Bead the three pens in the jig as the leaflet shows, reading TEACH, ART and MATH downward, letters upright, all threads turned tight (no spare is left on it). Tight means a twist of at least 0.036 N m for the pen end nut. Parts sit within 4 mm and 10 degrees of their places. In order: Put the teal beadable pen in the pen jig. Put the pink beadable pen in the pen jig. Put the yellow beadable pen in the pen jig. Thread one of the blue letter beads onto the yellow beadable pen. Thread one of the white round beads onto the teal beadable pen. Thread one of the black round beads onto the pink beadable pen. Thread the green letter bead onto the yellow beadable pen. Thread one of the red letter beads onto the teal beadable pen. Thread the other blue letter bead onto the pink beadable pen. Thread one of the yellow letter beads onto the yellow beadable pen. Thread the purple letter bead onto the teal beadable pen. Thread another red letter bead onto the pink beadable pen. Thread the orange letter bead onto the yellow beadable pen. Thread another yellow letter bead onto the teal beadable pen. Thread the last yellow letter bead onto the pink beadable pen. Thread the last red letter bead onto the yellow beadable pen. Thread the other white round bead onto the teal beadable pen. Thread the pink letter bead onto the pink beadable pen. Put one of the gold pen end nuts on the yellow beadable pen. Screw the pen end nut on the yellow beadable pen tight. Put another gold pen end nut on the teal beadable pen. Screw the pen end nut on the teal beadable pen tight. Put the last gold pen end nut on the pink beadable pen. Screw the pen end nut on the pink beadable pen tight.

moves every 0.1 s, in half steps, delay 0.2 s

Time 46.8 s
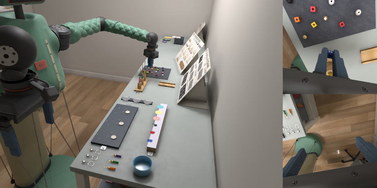C529 R438588346500600500477500403110e315539320 L524644618501600500568500426013e420583690

L477440463500580500500
L474436459500578500500
L469430454499574502500
L472436452499558502500
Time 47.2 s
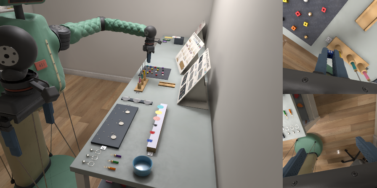C529 R438588346500600500477500403110e315539320 L518630609501600500507500400013e421582690

Re509498499 L474448457500538500500e527492490
L481476470500518500500
L486498480500510500500
L492510491
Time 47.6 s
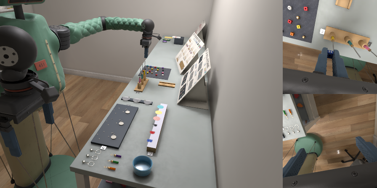C529 R438588346500600500477500403110e315538320 L514620601500600500478500403013e424581689

L496508499
hold
hold
hold
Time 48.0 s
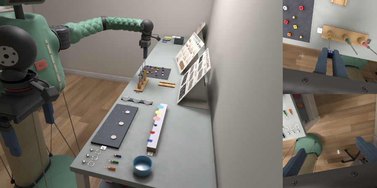C529 R438588346500600500477500403110e315538320 L513622599500600501475501403013e425581689

hold
hold
L499498504
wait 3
L498498499
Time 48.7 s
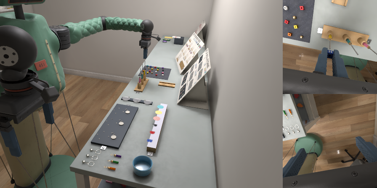C529 R438588346500600500477500403110e315538320 L513622600500600500475500403013e424581689

L498502499
L500508500
L500510500498498499500
L498508499
L497508501
L497508501
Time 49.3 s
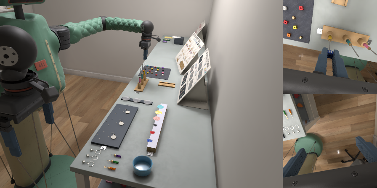C529 R438588346500600500477500403110e315538320 L513624600500600500476500403013e424581689

L497508501
L498508499
L500508500
L499508502
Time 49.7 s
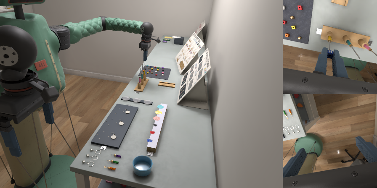C529 R438588346500600500477500403110e315538320 L513626600500600500476500403013e424581689

L497508501
L496508501
L498508499
L498510499
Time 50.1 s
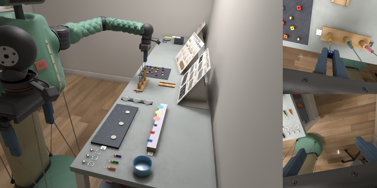C529 R438588346500600500477500403110e315538320 L513629600500600500476500403013e424581689

L497510501
L497508501
L498508499
L498508499
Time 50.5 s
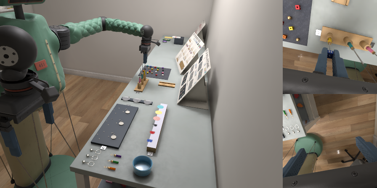C529 R438588346500600500477500403110e315538320 L513631600500600500476500403013e424582689

L497508501
L499508502
L499508502
L498508499
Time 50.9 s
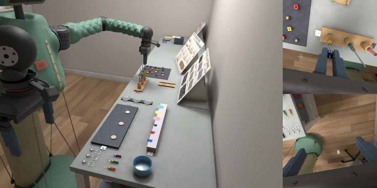C529 R438588346500600500477500403110e315538320 L513633600500600500476500403013e424582689

L498508499
L498508499
L497508501
L497508501
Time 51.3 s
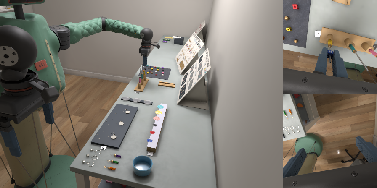C529 R438588346500600500477500403110e315538320 L513636600500600500476500403013e424582689

L497508501
L498508499
L498508499
L497508501
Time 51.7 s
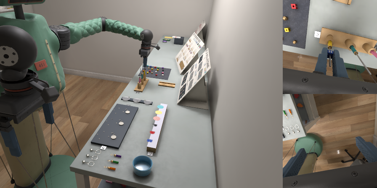C529 R438588346500600500477500403110e315538320 L513638600500600500476500403013e424582689

L497508501
L498508499
L498508499
L497510501
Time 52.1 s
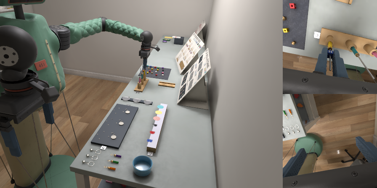C529 R438588346500600500477500403110e315538320 L513640600500600500476500403013e424583689

L497510501
L497506501
L498502499
hold
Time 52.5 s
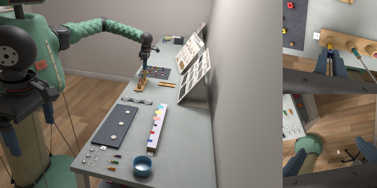C529 R438588346500600500477500403110e315538320 L513643600500600500476500403013e424583689

hold
L497498501500500500510
L497498501500500500509
hold
hold
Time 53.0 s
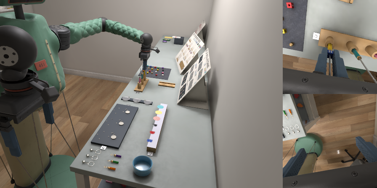C529 R438588346500600500477500403110e315538320 L513643600500600500476500403013e424583689

L500496500
L500480500
L497456501
L496432501
